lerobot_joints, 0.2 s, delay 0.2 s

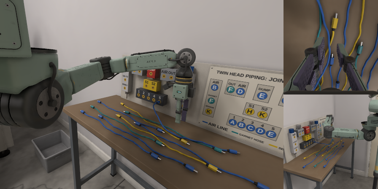R joints -34 94 77 105 -99 -98 14, 687 -166 103, 0 -7 -100, -100 -7 0, 24. Torso joints 619. Base. Camera 166 -353 353, 76 58 -29, 63 -77 8
{"j1.pos": -34.3, "j2.pos": 94.5, "j3.pos": 77.2, "j4.pos": 104.5, "j5.pos": -98.7, "j6.pos": -97.5, "j7.pos": 14.2, "grip.pos": 20, "t1.pos": 619.4, "forward.pos": 0.0, "left.pos": 0.0, "turn_left.pos": 0.0}

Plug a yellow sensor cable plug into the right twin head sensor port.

{"j1.pos": -30.7, "j2.pos": 92.4, "j3.pos": 80.6, "j4.pos": 104.6, "j5.pos": -95.7, "j6.pos": -95.7, "j7.pos": 19.7, "grip.pos": 20, "t1.pos": 621.0, "forward.pos": 0.0, "left.pos": 0.0, "turn_left.pos": 0.0}
